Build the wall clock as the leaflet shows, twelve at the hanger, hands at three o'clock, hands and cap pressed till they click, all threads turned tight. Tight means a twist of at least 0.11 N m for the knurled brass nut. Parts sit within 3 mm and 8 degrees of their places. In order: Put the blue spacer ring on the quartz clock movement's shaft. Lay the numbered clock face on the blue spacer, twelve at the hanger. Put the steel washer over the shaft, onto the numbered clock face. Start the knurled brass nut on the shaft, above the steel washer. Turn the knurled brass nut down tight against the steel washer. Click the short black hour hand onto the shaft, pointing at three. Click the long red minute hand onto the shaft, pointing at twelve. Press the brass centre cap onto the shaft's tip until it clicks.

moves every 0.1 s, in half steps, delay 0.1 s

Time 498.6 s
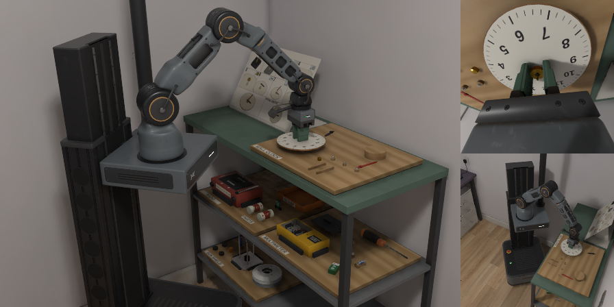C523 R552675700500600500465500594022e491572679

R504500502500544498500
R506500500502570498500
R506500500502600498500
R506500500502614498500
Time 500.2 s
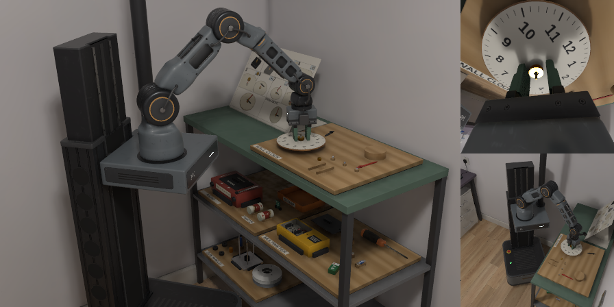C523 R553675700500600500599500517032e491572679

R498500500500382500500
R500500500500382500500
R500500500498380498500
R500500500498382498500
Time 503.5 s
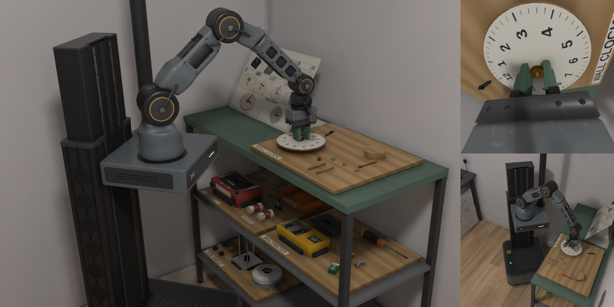C523 R553675700500600499405500469022e491572679

R502500502502584500500
R502500502502556498500
R502500500502542498500
R502498500500538500500
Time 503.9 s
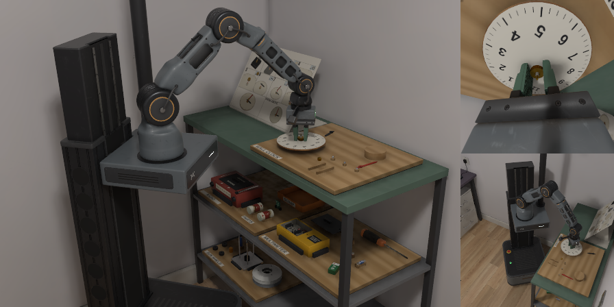C523 R553675700501600500403501526022e491572679

R502498500500538500500
R502500500502544500500
R502500500502572498500
R502500500500600500500
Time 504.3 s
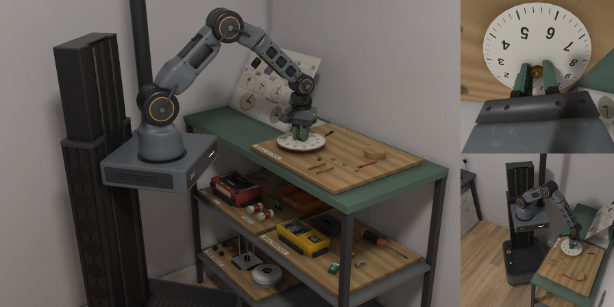C523 R553675700500600500418500557022e491572679

R502498500502614500500
R502500500502618498500
R502500500502618498500
R502498500502618500500
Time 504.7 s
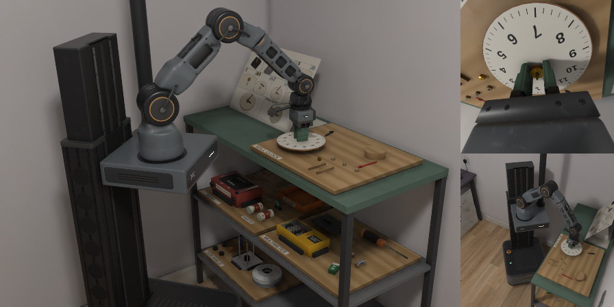C523 R552675700501600500489500599022e490572679

R502498500502620500500
R502500500502620500500
R502500500502616500500
R502500500502618500500
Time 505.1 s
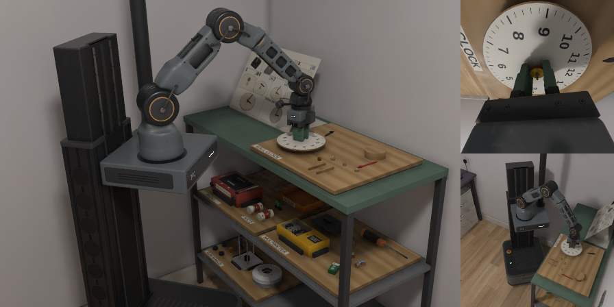C523 R553675700500600500571500570022e491572679

R502500500502618498500
R502500500502616498510
R502500500502618498500
R502500500502600500500
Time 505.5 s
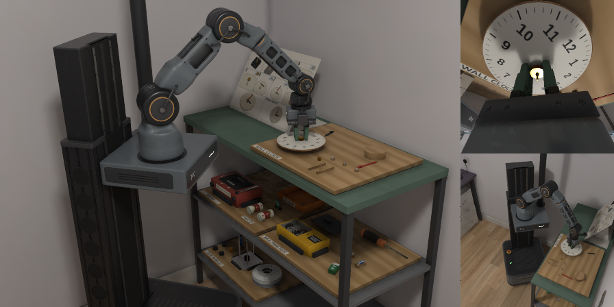C523 R553675700500600500599500489022e491572679

R502500500500520500500
R502500500500430498500
R500500500500390498500
R500500498498382500500
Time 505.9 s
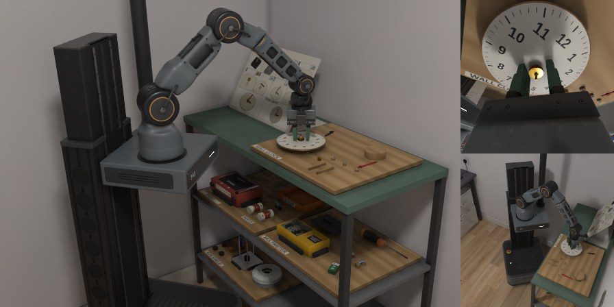C523 R553675700501600500600499495032e491572679

R500500498498382500500
R498500500500382500500
R498500500500384500500
R500500500498382500500
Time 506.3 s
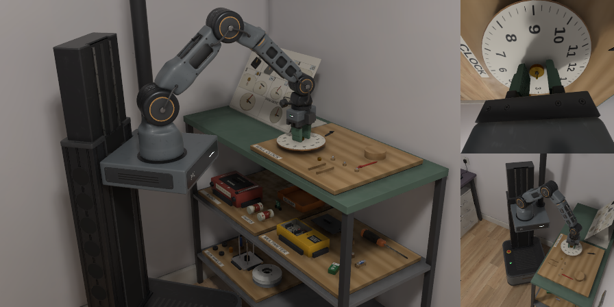C523 R553675700500600500567499574032e491572679

R502500500498382498500
R500500500498384500500
R500500500498382500500
R500500500500380500500
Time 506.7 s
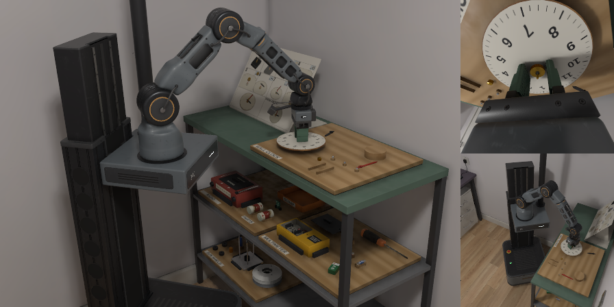C523 R553675700501600500484500599032e491572679

R500500500500384500500
R500498500498384500500
R500500500498382500500
R500500500498382500500
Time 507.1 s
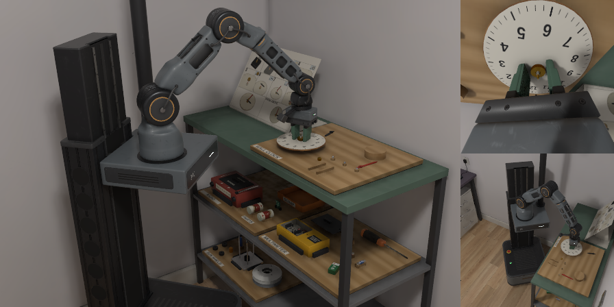C523 R553675700500600500413500549032e491572679

R500500500500382500500
R500500500500382500500
R500500498498382498500
R500500500498382498500
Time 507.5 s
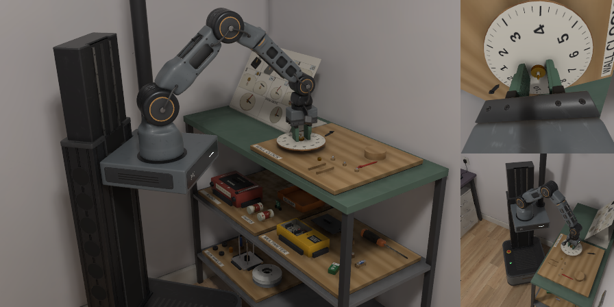C523 R553675700500600500407500463032e491572679

R498500500498382500500
R500500500498382500469
R500500500500382500500
R500498500500392500500
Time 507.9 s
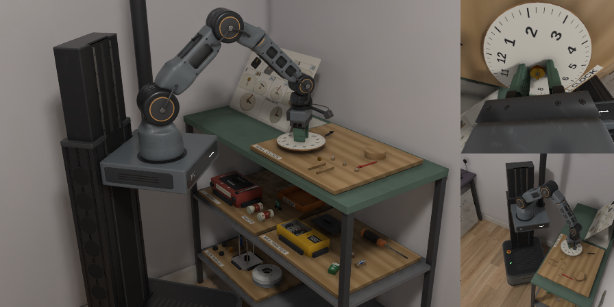C523 R553675700501600500471500404032e491572679

R500498498500432500500
R500500500500476500500
hold
hold
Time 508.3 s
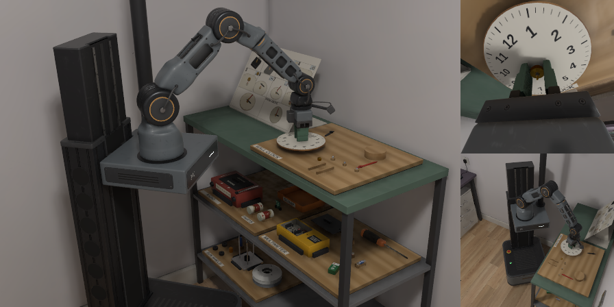C523 R553675700501600500512500401023e491572679

hold
hold
R500500500500550500500
R500500500500598500500
R500500500502614500500
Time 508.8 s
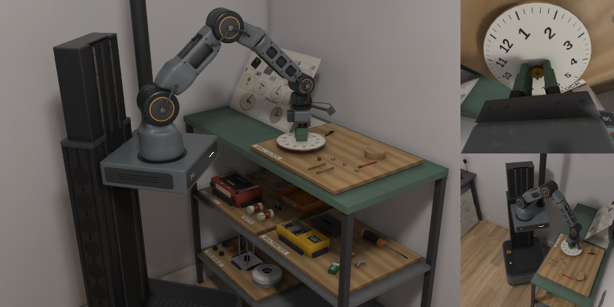C523 R553675700501600500486500401023e491572679

R500500500502616500500
R500500500502618500500
R500500500502614500500
R502500500502584500500
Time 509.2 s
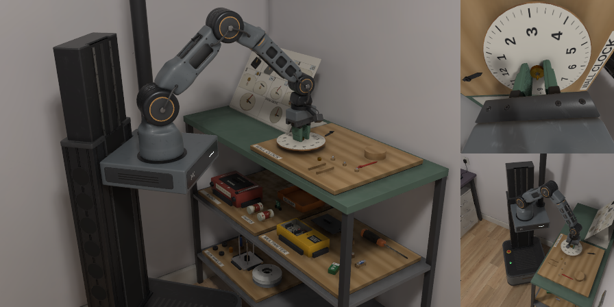C523 R553675700500600499415500448023e491572679

R502500502502554500500
R502500502502542498500
R502500502502538498500
R502500502500538500500
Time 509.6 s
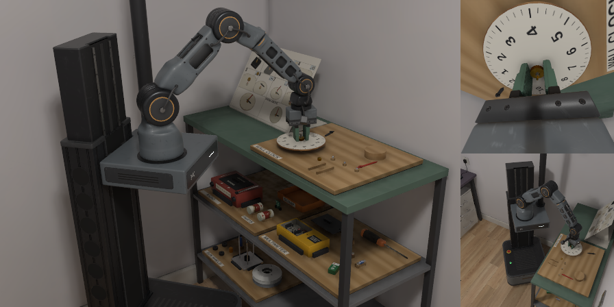C523 R553675700500600500401500489023e491572679

R502500502500538500500
R502500502502540498500
R502500502502540498500
R502500502502538498500
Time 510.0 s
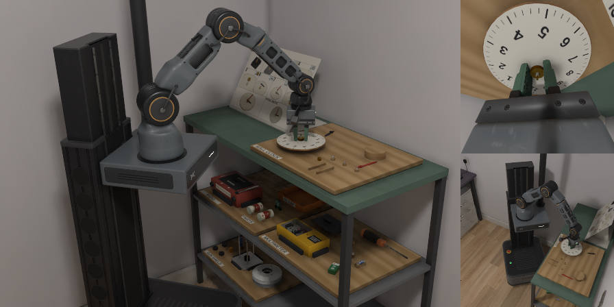C523 R552675700500600500402500522023e491572679

R502500502500538498500
R504500502500538500500
R504500502502544500500
R504500502502572498500
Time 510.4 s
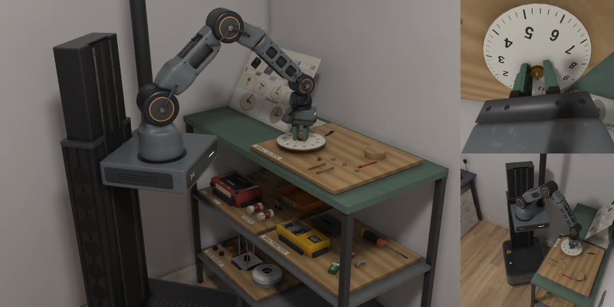C523 R552675700500600500411500546023e491572679

R504500502502602498500
R504500502502614498500
R504500500502618500500
R504500500502618500500
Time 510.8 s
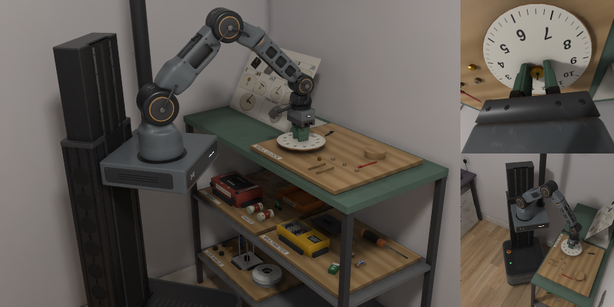C523 R552675700500600500468500595023e490572679

R504500500502612500500
R504500500502584498500
R504500500500556498500
R504500500500542498500
